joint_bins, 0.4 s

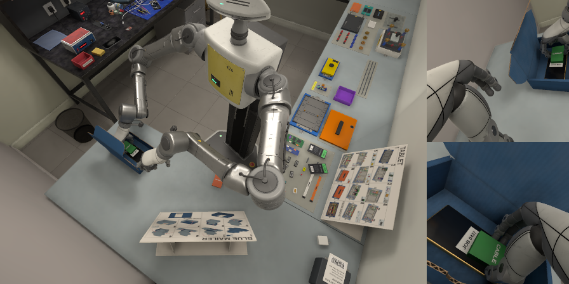R joints 32 56 -60 108 23 -51 58, 619 -258 29, 1 1 -100, 98 22 1, 42, tips 14 20 134, 26 78 135, 7 78 135, -11 47 60. L joints 81 57 -88 129 46 -56 70, 577 58 251, 0 0 -100, -82 57 0, 80, tips 11 -2 134, 26 -99 135, 7 -99 135, -11 -43 71. Torso joints 810. Base. Camera 635 484 1092, -33 -36 -87, -74 68 0

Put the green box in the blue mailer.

128 128 128 128 128 128 128 103 128 119 129 129 133 129 128 132 129 128 128 128 141 142 135 137 151 128 120 179 128 123 128 128 131 128 128 131 128 128 128 128 128 128 128 128
